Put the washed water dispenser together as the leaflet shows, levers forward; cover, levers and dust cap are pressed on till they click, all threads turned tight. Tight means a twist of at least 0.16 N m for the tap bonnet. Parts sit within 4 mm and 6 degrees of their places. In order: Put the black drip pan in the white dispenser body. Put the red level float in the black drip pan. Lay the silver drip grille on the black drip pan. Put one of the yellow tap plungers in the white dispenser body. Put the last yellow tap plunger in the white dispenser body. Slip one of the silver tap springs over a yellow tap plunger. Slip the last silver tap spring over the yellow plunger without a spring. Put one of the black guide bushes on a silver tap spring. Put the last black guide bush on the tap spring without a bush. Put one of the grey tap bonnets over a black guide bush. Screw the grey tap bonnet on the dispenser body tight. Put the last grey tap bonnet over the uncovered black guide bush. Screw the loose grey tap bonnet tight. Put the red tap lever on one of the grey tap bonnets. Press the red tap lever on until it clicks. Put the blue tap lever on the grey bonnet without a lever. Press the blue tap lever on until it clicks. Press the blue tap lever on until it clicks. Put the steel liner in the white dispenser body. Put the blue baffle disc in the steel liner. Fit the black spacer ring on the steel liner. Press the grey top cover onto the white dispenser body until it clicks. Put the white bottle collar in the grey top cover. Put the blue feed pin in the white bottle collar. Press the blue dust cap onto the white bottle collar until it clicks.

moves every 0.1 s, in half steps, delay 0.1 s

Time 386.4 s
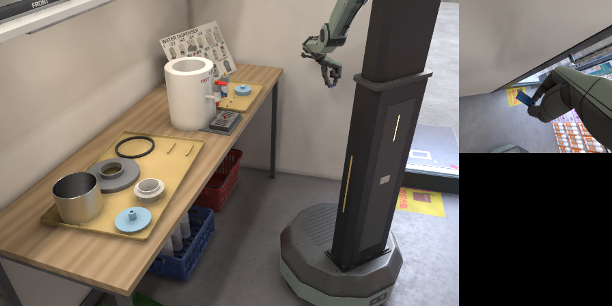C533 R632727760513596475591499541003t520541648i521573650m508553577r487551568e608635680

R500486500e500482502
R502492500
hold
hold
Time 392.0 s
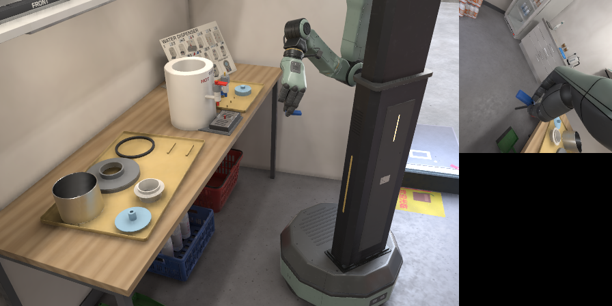C533 R544656549472596497506499400002t521542649i522572649m508554576r487552567e611652617

Rt501510497i501490497
Rt500506498i500494498
Rt500505499i501495499
Rm500500501r500499501
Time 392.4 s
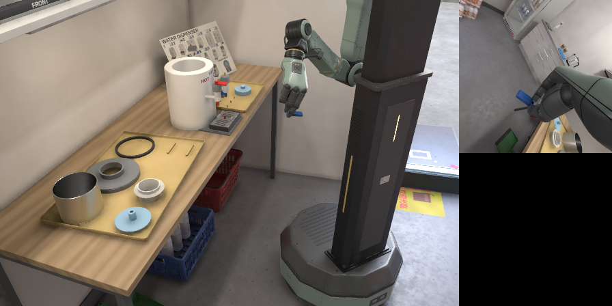C533 R545656547472596496506498400003t521542649i521573650m508554576r487552567e611652617

hold
hold
hold
B501500498
B508500491
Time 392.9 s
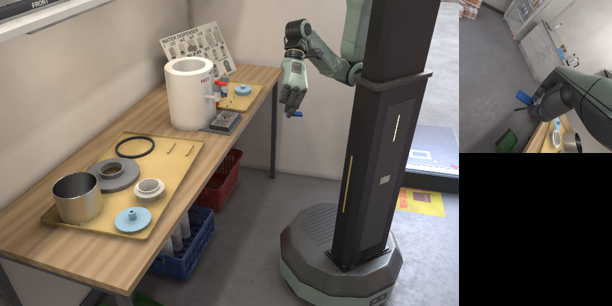C533 R545656547472596496506498400003t521542649i521573650m508554576r487551568e611652617

R498500500 B518500480
B528499462
B536498446
R498498508t500506498i501493498 B544496438
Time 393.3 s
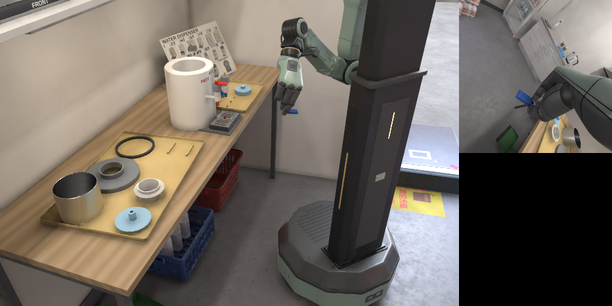C533 R542656552472596497505499400003t521542649i521573650m508554576r487551568e608652624

B551495433
B555495432
R500500504 B557494432
B557494433
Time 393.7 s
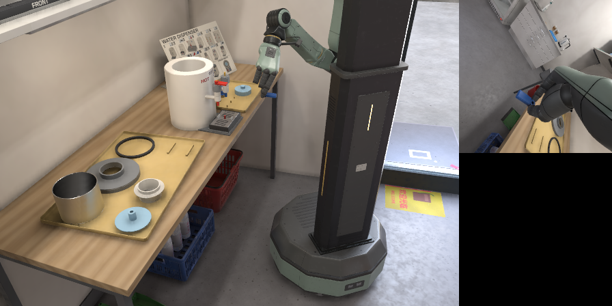C533 R525656592472596502486498401003t520542649i521573650m508554576r487551568e604652646

B555494438
B551495444
B545495453
R502500496 B538496463
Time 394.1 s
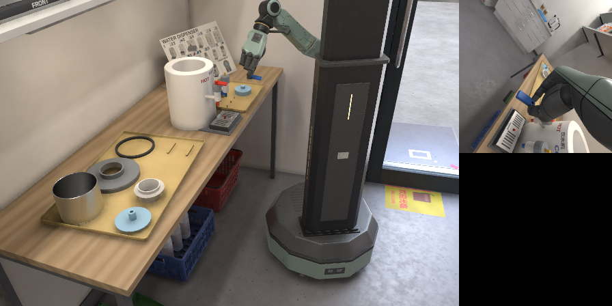C533 R516656630473596507469498405003t520542649i521573650m508554576r487551568e604652672

B528497475
R500500494 B518497485
B508497494
R500500492
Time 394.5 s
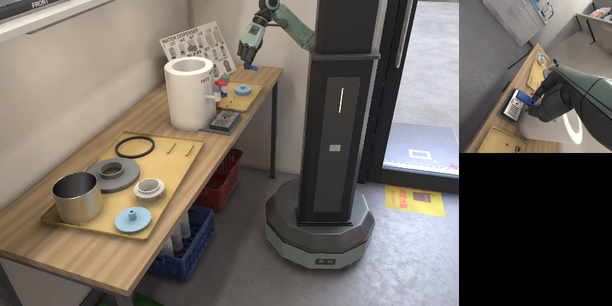C533 R514656657474596509458497409003t520542649i521573650m508554576r487551568e606652685

hold
hold
hold
R476490501 B500500500
